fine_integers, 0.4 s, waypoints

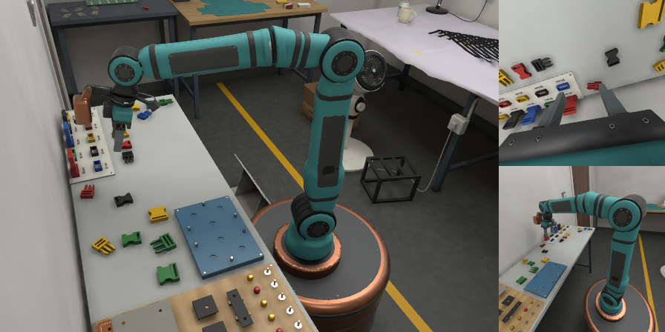R 535 -402 994, 22 -14 -97, 50 87 -1, 61. Base. Camera 1007 482 1632, -61 -51 -60, -66 75 4
53504,-40180,99444,7447,27886,-1079,6145,0,0,0

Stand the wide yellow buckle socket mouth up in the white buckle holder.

54245,-31293,96295,-3477,25951,868,6145,2,-5,3
